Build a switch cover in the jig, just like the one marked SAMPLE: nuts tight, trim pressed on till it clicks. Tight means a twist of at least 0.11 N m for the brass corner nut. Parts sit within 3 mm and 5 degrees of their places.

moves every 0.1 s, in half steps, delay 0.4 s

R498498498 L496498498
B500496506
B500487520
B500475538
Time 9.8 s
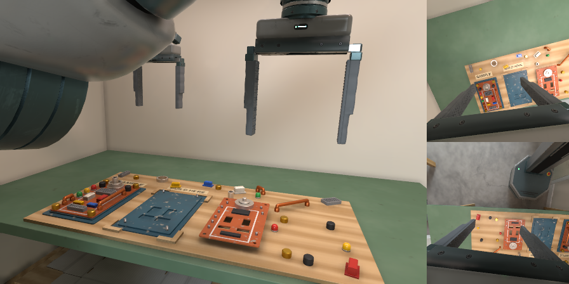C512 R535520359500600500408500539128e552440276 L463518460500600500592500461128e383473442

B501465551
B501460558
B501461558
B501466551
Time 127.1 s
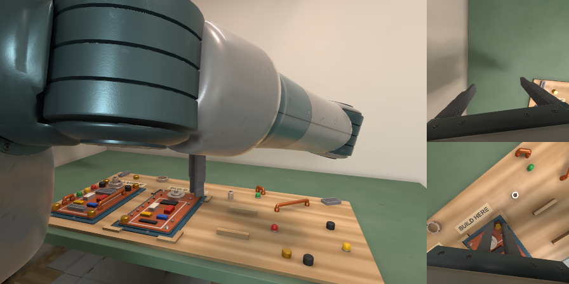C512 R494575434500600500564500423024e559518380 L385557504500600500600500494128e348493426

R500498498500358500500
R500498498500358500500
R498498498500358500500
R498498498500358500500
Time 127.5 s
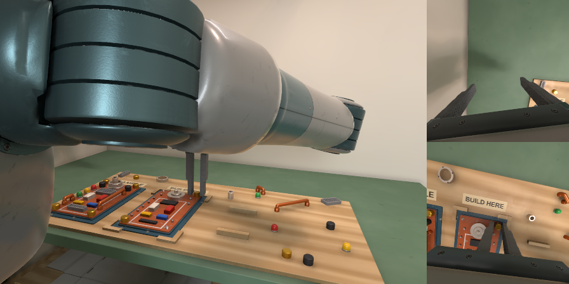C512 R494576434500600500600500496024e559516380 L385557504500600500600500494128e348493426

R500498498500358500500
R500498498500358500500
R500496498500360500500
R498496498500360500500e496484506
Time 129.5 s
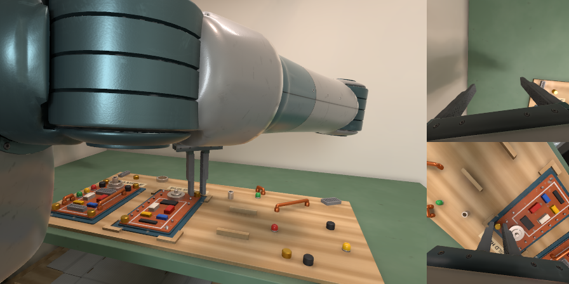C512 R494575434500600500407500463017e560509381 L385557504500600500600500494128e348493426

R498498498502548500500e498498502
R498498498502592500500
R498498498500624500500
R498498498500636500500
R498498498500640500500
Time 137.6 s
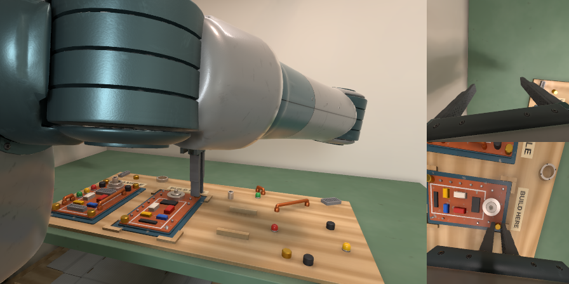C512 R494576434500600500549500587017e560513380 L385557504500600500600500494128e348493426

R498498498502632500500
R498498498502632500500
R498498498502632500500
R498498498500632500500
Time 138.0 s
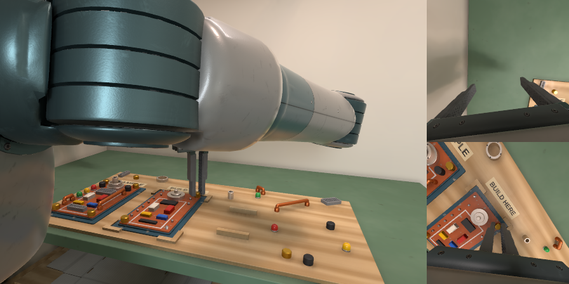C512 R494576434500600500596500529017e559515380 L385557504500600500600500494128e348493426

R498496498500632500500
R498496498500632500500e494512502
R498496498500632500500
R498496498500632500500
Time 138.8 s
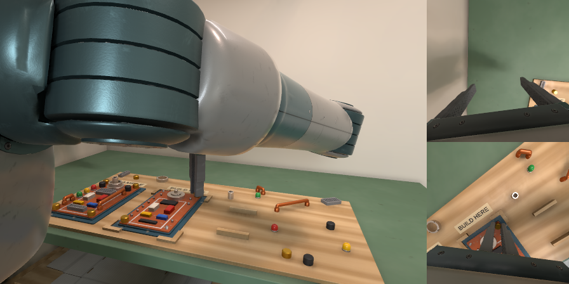C512 R494576434500600500530500405018e558519380 L385557504500600500600500494128e348493426

R500498498
hold
hold
hold
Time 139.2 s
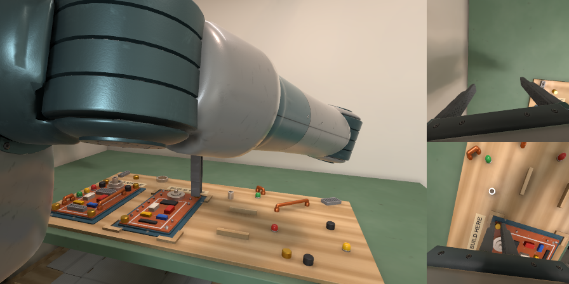C512 R493575434500600500482500402017e558521380 L385557504500600500600500494128e348493426

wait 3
R500500498
hold
hold
R500500498502518500500
R500500498502532500500
R502500498500532500500
hold
hold
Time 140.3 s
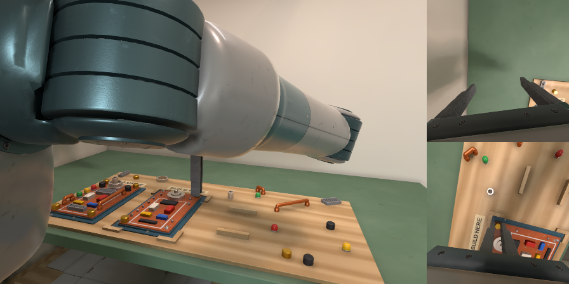C512 R493575434500600500480500402017e558521380 L385557504500600500600500494128e348493426

hold
hold
R500500498500502500514
R500500498500502500505
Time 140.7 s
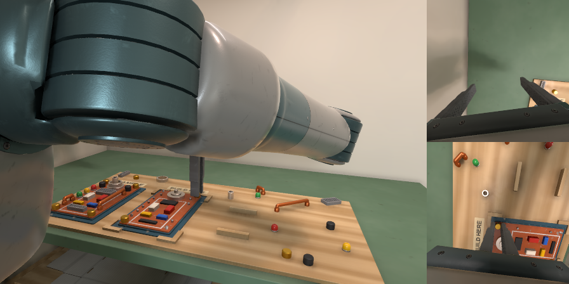C512 R494576434500600500467500406017e558522380 L385557504500600500600500494128e348493426

hold
hold
R498486498
R498464498e498478508
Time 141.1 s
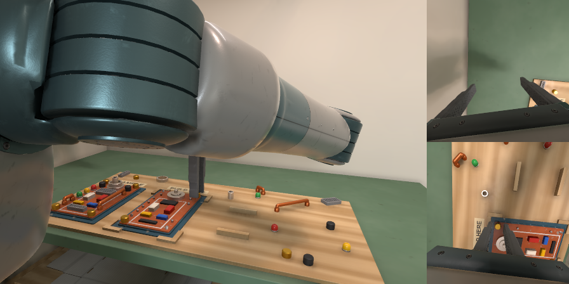C512 R494576434500600500466500406022e558522380 L385557504500600500600500494128e348493426

R490442505502480500500
R477428515500444500500e480440533
R456434533500410500500e465432546
R437456548500392500500e441444560
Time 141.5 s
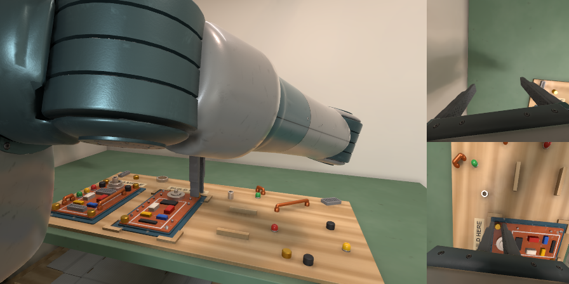C512 R494574434500600500466500406022e558521380 L385557504500600500600500494128e348493426

R423478559500384500512e428464562
R416494563500382500500
R416498563502380500500
R416498563502380500500
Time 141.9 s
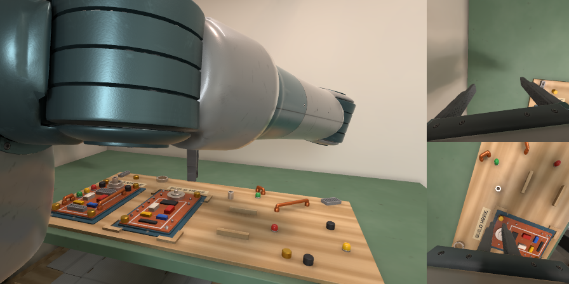C512 R488564438500600500508500400022e553511386 L385557504500600500600500494128e348493426

R416498563502380500500
R416500563502380500500
R416500565502380502500
R416500565502380502500
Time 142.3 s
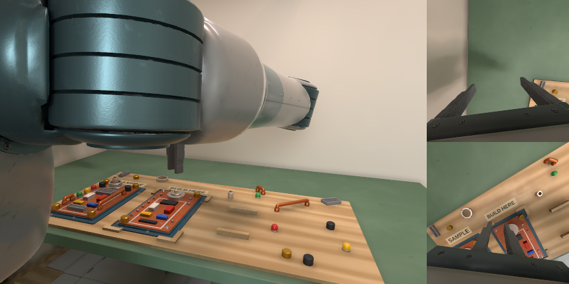C512 R473563450500600499570499429034e539507397 L385557504500600500600500494128e348493426

R416500565502380502500
R416500565502380502500
R419510561504380500500
R427528556504380500500
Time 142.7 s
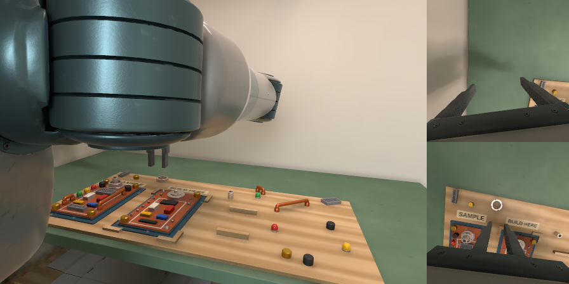C512 R461563459500600499599499483034e526505403 L385557504500600500600500494128e348493426

R444546541502392500500
R467554526502416502500
R489552511502446502500
R500538502
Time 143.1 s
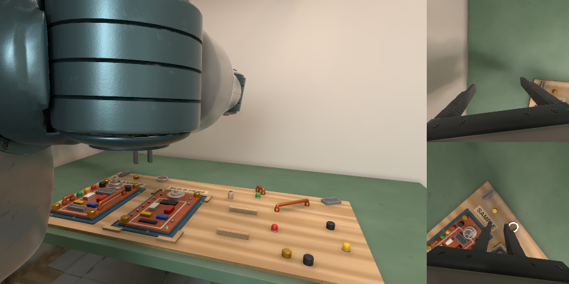C512 R445565471500600499581500559034e503503409 L385557504500600500600500494128e348493426

R502524498
R502512496
hold
hold
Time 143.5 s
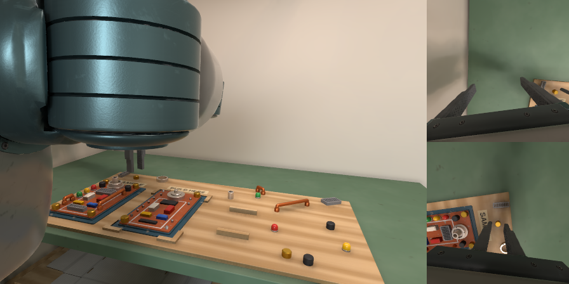C512 R440574475500600500552500585034e496506410 L385557504500600500600500494128e348493426

hold
hold
hold
hold
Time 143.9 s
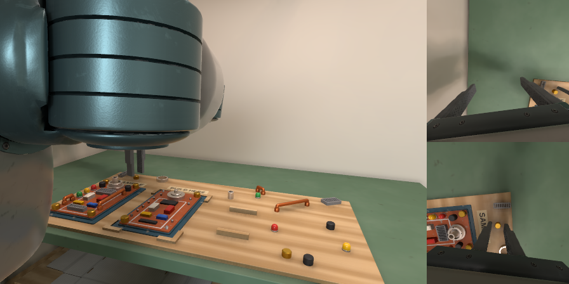C512 R440576475500600500552500586034e496508410 L385557504500600500600500494128e348493426

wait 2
R504506496
R504514496
R504518496
R504514496
R502508496
R502504496
hold
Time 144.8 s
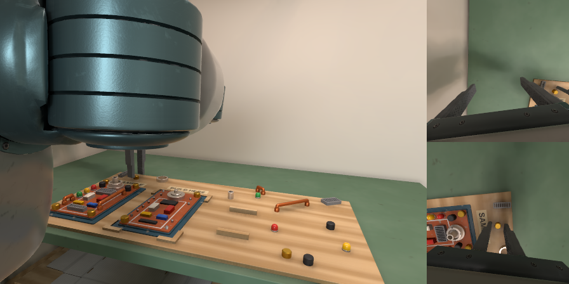C512 R441578475500600500552500586034e497509410 L385557504500600500600500494128e348493426

R502498498500500500466
R502498498
hold
hold
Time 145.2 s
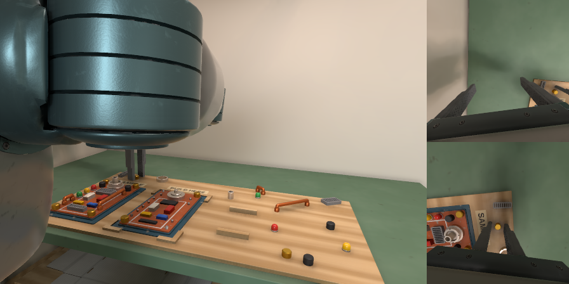C512 R441579475500600500552500586034e497509410 L385557504500600500600500494128e348493426

hold
R502500496
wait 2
R502482496500492500500
R502460496500478500500
R502438496500448500500
R506428492500418500500
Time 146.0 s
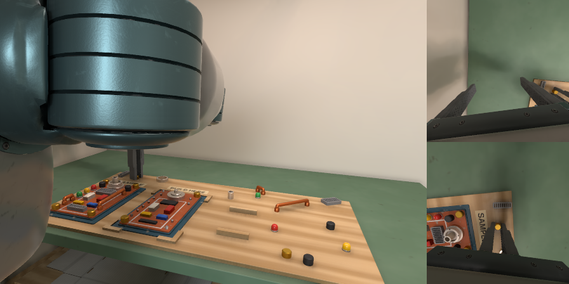C512 R441579475500600500552500586017e497509410 L385557504500600500600500494128e348493426

R515434479500396500500
R528444468500388500500
R539464456498386500500
R545480445498386500500
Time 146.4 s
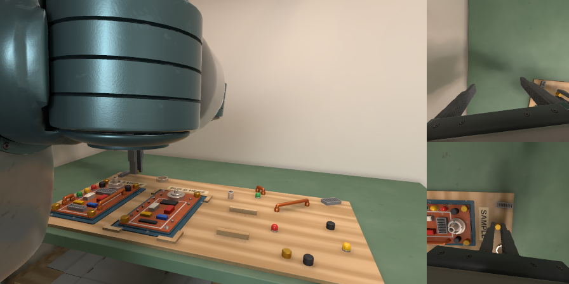C512 R441571474500600500529500596017e498505410 L385557504500600500600500494128e348493426

R549492441498386500500
R551498439498386500500
R551498439498386500500
R549500439498386500500
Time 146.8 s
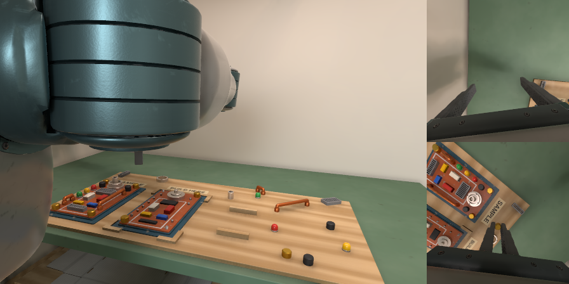C512 R446564468500600501463500593017e508501409 L385557504500600500600500494128e348493426

R549498439498384500500
R549498439498384498500
R549498439498386498500
R549500441500386500500
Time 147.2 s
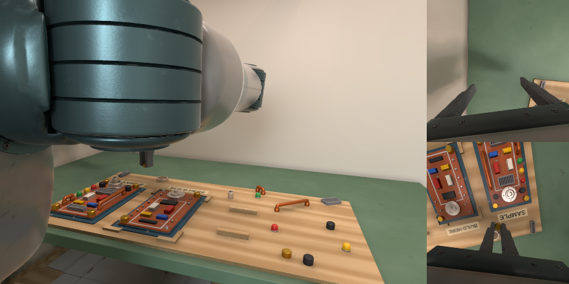C512 R455564459500600501413500549017e522501405 L385557504500600500600500494128e348493426

R547508443498386500500
R543520447498390500500
R532538460498416500500
R519550475500446500500
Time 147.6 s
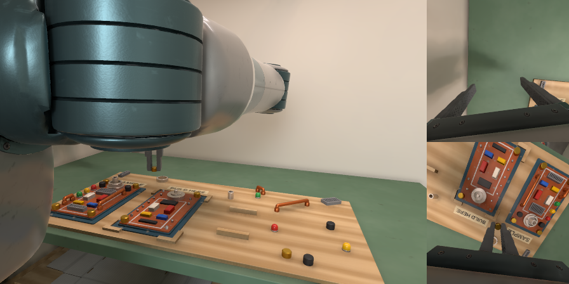C512 R462564450500600500400500492017e530501401 L385557504500600500600500494128e348493426

R507546488500474500500
R502532496
hold
R500506498
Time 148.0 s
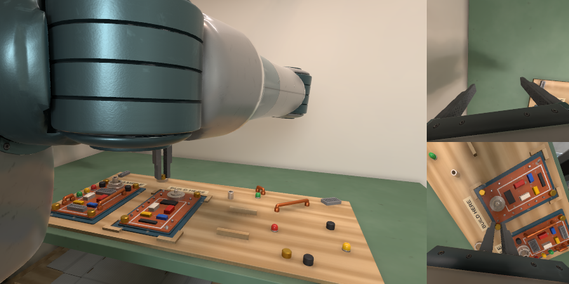C512 R469568442500600500421500438017e540503396 L385557504500600500600500494128e348493426

hold
hold
hold
hold
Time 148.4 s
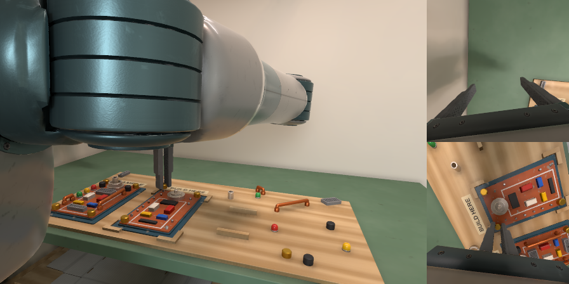C512 R469574441500600500426500432017e541506395 L385557504500600500600500494128e348493426

hold
hold
R498498498
hold
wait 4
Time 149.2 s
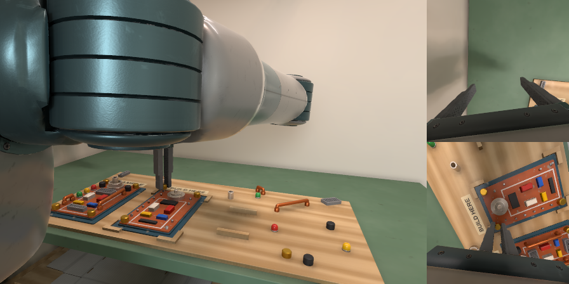C512 R469574441500600500426500432017e541507395 L385557504500600500600500494128e348493426

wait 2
R500500498
R498502500
R498504500
R498506500
R500506498
hold
R500502498
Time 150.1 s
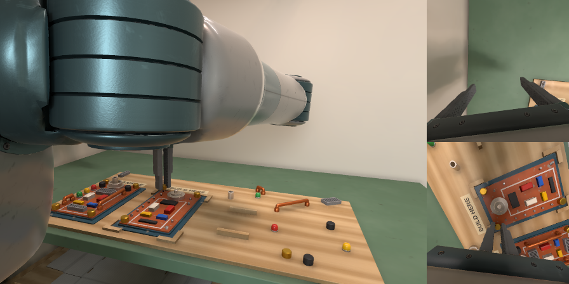C512 R469575442500600500426500432017e540507396 L385557504500600500600500494128e348493426

R500500498
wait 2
R500500498500546500500
R500500498500592500500
R500500498500628500500
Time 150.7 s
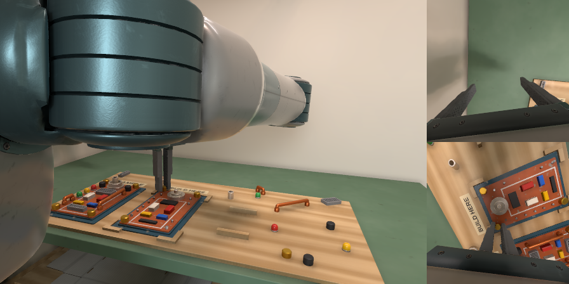C512 R469576442500600500426500432017e540507396 L385557504500600500600500494128e348493426

R500500498500638500500
R500500498500642500500
R500500498500642500500
R498500498500642500500
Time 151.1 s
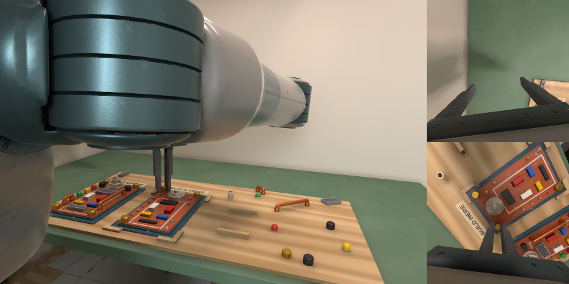C512 R469576442500600500405500468017e540508396 L385557504500600500600500494128e348493426

R498500498500642500500
R498500498500642500500
R498500498500642500500
R498500498500642500500
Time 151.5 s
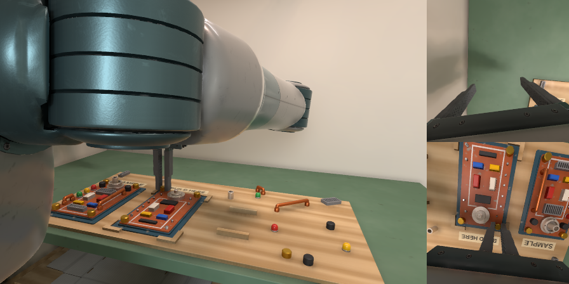C512 R469576442500600500413500549017e540510395 L385557504500600500600500494128e348493426

R496500498500642500500
R496500498500642500500
R496500500500642500500
R496500500502642500500
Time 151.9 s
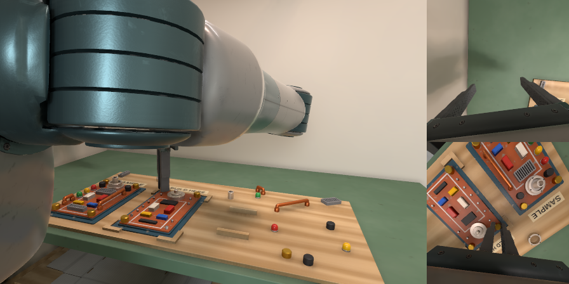C512 R469576442500600500478500597017e540513395 L385557504500600500600500494128e348493426

R496500500502642500500
R496500500502642500500
R498500502502642500500
R498500502502642500500
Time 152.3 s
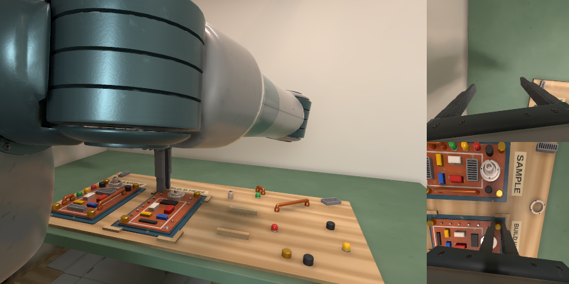C512 R469576441500600499557500582017e540515395 L385557503500600500600500494128e348493426

R498500502502642500500
R498500502502642500500
R498498502502642500500
R498498502502642500500
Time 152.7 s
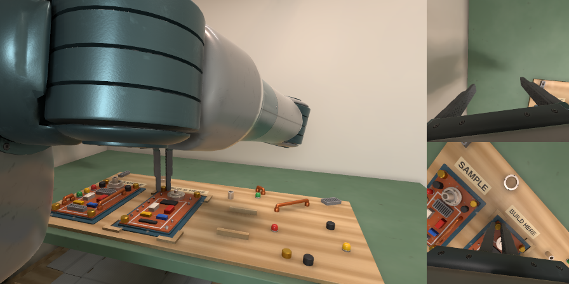C512 R469576441500600499599500512017e539518395 L385557503500600500600500494128e348493426

R500498502502642498500
R500498502502642498500
R500498502500634500500
R500498500500596500500
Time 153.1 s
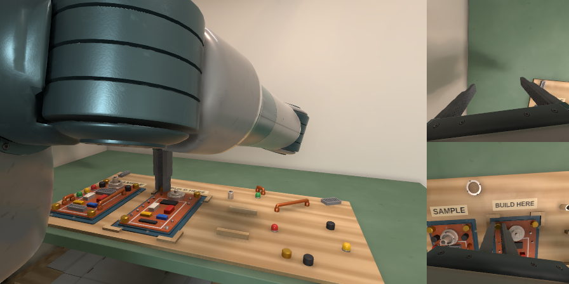C512 R469576441500600500576500434017e538522394 L385557504500600500600500494128e348493426

hold
hold
hold
hold
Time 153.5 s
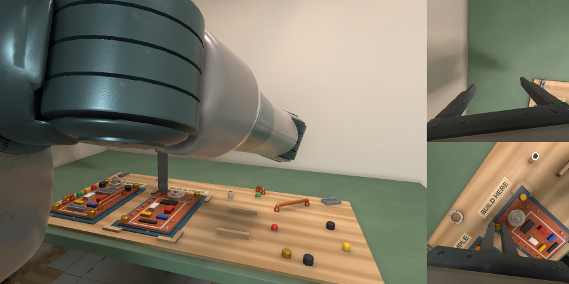C512 R469576441500600500509500400017e537526394 L385557504500600500600500494128e348493426

hold
R500498500500500500515e500492502
R500496500500494500506e504478504
R502496498500456500500e508464506
R502496498500414500500
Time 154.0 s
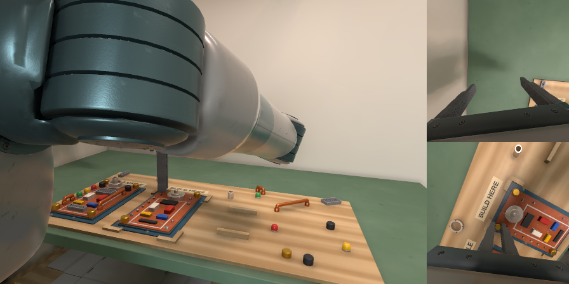C512 R469576441500600500502500400017e537526394 L385557504500600500600500494128e348493426

R502496498500382500500
R500498498500370500500
R500498498500366500500
R500498498500366500500
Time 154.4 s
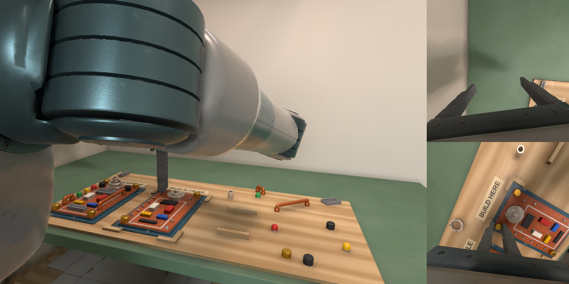C512 R469576442500600500515500401023e538521394 L385557504500600500600500494128e348493426

R500496498500366500500
R500498498500366500500
R500498498500364502500
R500498498500364502500
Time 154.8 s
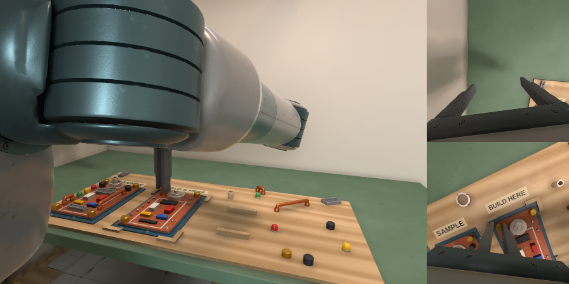C512 R469576442500600500579499438023e539518395 L385557504500600500600500494128e348493426

R502498498500366500500
R500498498500366500500
R500498498500366500500
R500498498500366500500
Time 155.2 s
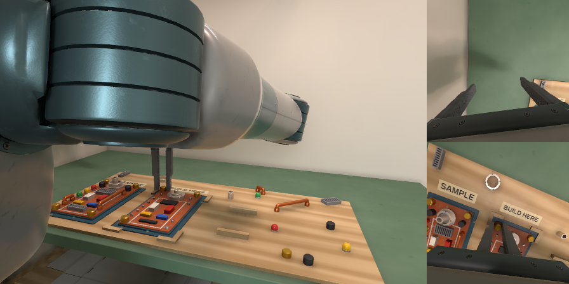C512 R469576442500600500599500513023e539515395 L385557504500600500600500494128e348493426

R500498498500366500500
R500498498500366500500
R500498498500366500500
R502498498500364500500
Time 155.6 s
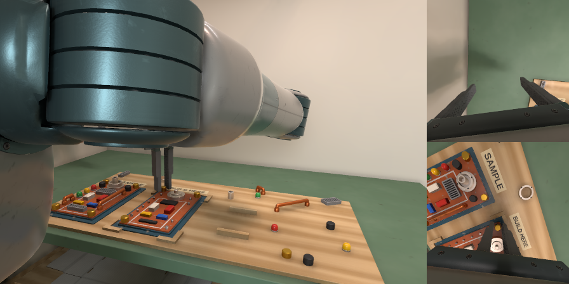C512 R469576442500600500568500573023e540514395 L385557504500600500600500494128e348493426

R502498498500364500500
R500498498500366500500
R500498496500366500500
R500498496500366500500
